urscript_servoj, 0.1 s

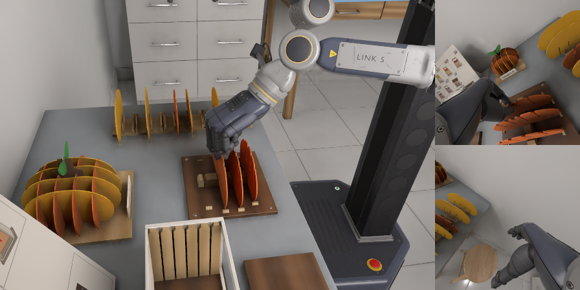R joints -47 41 46 110 -28 -98 -16, 501 -137 252, 0 0 -100, 100 0 0, 96, tips 15 -12 123, 21 106 124, 4 106 125, -13 107 122, -28 104 102. L joints 90 49 -107 106 17 -57 46, 463 326 90, 7 2 -100, -97 -24 -8, 0, tips 16 -40 125, 17 -53 126, 7 -45 64, -10 -42 57, -22 -42 52. Torso joints 617. Base. Camera 530 898 539, -8 -80 -60, -100 8 3
servoj([-0.8183, 0.7224, 0.8075, 1.9214, -0.4863, -1.7149, -0.2808]) # right
rq_move(0) # right
set_thumb([0.015, -0.012, 0.123]) # right
set_index([0.021, 0.106, 0.124]) # right
set_middle([0.004, 0.106, 0.125]) # right
set_ring([-0.013, 0.107, 0.122]) # right
set_little([-0.028, 0.104, 0.102]) # right
servoj([1.5658, 0.8520, -1.8662, 1.8485, 0.3011, -0.9909, 0.8061]) # left
rq_move(255) # left
set_thumb([0.016, -0.040, 0.125]) # left
set_index([0.017, -0.053, 0.126]) # left
set_middle([0.007, -0.045, 0.064]) # left
set_ring([-0.010, -0.042, 0.057]) # left
set_little([-0.022, -0.042, 0.052]) # left
set_torso([0.617])
set_base([0.000, 0.000, 0.0000])

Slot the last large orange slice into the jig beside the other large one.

servoj([1.5681, 0.8449, -1.8724, 1.8381, 0.2928, -0.9813, 0.8062]) # left
set_thumb([0.018, -0.050, 0.122]) # left
set_index([0.018, -0.044, 0.123]) # left
set_ring([-0.010, -0.043, 0.057]) # left
set_little([-0.021, -0.042, 0.052]) # left
set_base([0.000, 0.000, -0.0003])
